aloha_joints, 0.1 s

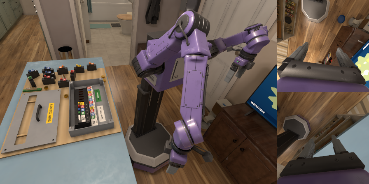R joints 149 -12 -22 112 45 -54 113, 463 -335 989, 0 0 -100, 71 -71 0, 58. L joints 148 65 67 137 -14 -116 108, 303 199 1133, 0 0 -100, 0 100 0, 94. Torso joints 765. Base. Camera 589 -621 1562, -62 43 -66, 51 86 9
[2.579, 1.142, 1.173, 2.394, -0.236, -2.030, 1.877, 1.00, 2.598, -0.214, -0.392, 1.950, 0.780, -0.943, 1.980, 0.62, 0.765, 0.000, 0.000, 0.000]

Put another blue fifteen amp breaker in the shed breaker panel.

[2.582, 1.143, 1.175, 2.399, -0.235, -2.028, 1.880, 1.00, 2.605, -0.214, -0.393, 1.957, 0.779, -0.940, 1.975, 0.62, 0.765, -0.043, 0.000, -0.026]
